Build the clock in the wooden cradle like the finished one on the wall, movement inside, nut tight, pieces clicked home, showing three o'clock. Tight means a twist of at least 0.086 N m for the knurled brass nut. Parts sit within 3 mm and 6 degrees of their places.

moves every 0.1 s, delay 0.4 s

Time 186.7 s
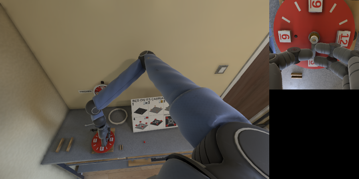C539 R446695337500600500494500600002t500486658i515511660m485510660e521560397

R499499498t500502499i500499501
hold
R500499498i500499500
Rm500498499
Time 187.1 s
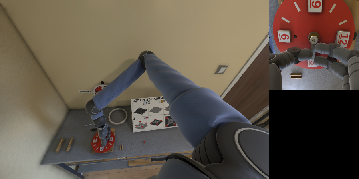C539 R446695337500600500494500600002t500486659i515510660m485510660e520560397

hold
hold
R500500499
hold
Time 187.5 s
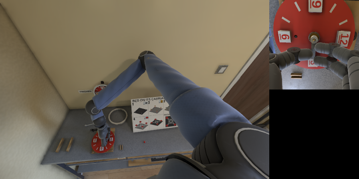C539 R446695337500600500494500600002t500486659i515511661m485510660e520560397

R500501499
hold
hold
hold
R500500499t500501499m500499499
